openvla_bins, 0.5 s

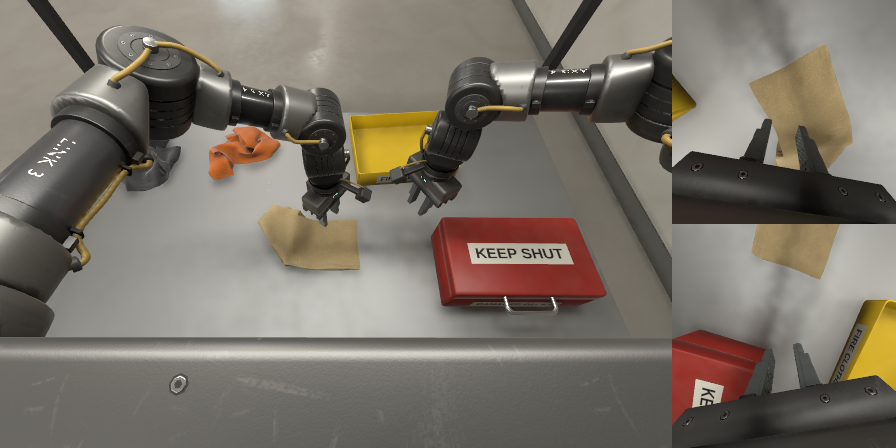R 187 -46 697, -5 49 87, -52 -75 40, 27. L -17 -22 740, 3 49 87, -61 70 -38, 34. Base. Head 0 61. Camera 732, 0 -48 -87

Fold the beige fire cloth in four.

137 120 130 131 109 80 63 140 125 135 131 154 182 79 128 128 128 128 128
